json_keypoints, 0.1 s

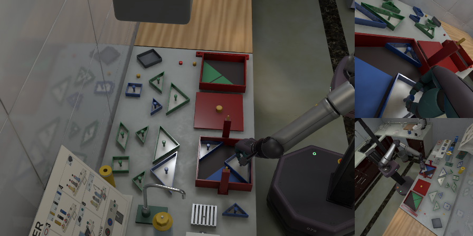R 400 430 47, 0 0 -100, 82 -58 0, 3, tips 15 34 124, 16 59 125, 7 45 63, -10 43 56, -22 42 51. Base. Camera 288 1352 1363, 25 -60 -76, -93 -38 0
{"arm": {"points": [399.9, 430.4, 166.6, 390.1, 436.9, 46.6, 409.0, 423.4, 46.6], "thumb": [14.8, 33.6, 124.1], "index": [15.7, 58.9, 125.4], "middle": [6.9, 44.9, 63.0], "ring": [-10.1, 43.5, 55.6], "little": [-21.9, 41.8, 51.0]}, "base": [0.0, 0.0, 0.000]}

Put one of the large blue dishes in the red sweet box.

{"arm": {"points": [400.1, 430.0, 163.9, 391.6, 435.6, 43.9, 407.9, 424.1, 43.9], "thumb": [15.3, 42.2, 122.2], "index": [16.9, 50.5, 122.6], "ring": [-10.2, 43.7, 55.4], "little": [-21.5, 41.8, 51.0]}}
